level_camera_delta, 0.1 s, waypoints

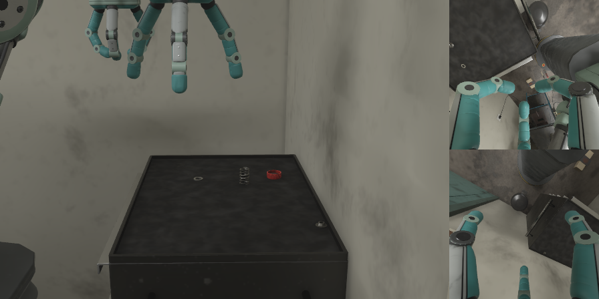R -55 90 692, 0 100 0, -2 0 100, 142, tips 0 -82 147, 71 41 147, -71 41 147. L -197 100 985, 1 100 0, 4 0 -100, 36, tips 0 28 133, 22 -13 132, -22 -13 132. Camera 474, 0 27 96, 100 0 0

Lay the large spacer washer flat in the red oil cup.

R500500501500500500500 L494495554495473491499t500498499i501500500m499500500
